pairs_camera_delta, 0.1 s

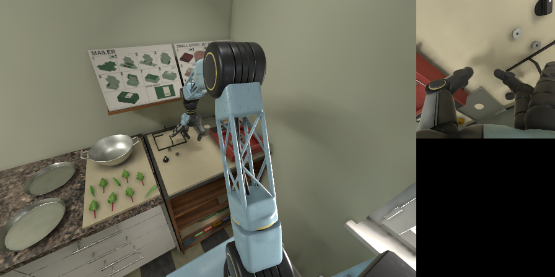R -94 -10 975, 0 76 65, -97 -16 19, 44, tips 0 -39 176, 30 123 159, 0 29 178, -30 124 157. Camera 724, 0 -78 -63

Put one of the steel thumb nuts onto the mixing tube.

position x=-35 y=+7 z=+2 rotation rx=-0.5 ry=-5.3 rz=-4.6 grip=-6 thumb thumb_x=+0 thumb_y=+4 thumb_z=-1 index index_x=+0 index_y=+3 index_z=-2 middle middle_x=+0 middle_y=-5 middle_z=-2 ring ring_x=+0 ring_y=-1 ring_z=+1
